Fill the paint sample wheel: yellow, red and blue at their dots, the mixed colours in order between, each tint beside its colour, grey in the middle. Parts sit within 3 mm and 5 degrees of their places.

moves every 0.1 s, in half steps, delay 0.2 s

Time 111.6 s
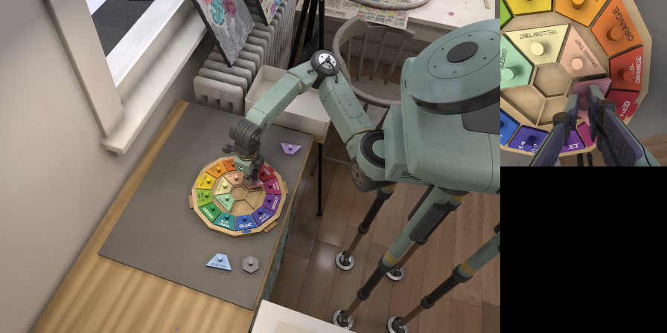C555 R506773435507600506546491588012e562714499

R495506497
R500510500493500508500
R505514503488500516500
R505510503490500513500
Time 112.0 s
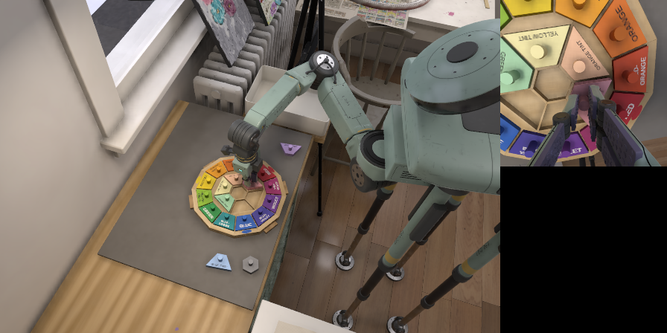C555 R505775435507600506548492587012e562716499

R502504501
hold
hold
R500500500500500500526
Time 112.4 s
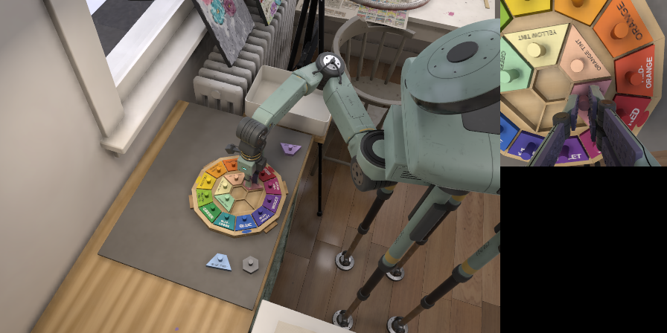C555 R506777435500600500548500588012e567719502

R500498500
hold
R500496500
R500488500
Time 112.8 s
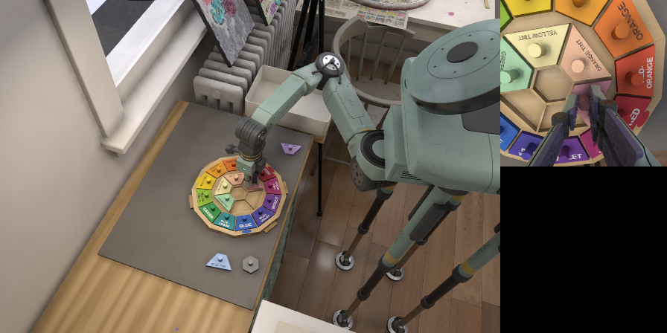C555 R505777435500600500548500588017e566719502

R502478501
R506472506500496500500
R514472515500490500500
R534482536500476500500
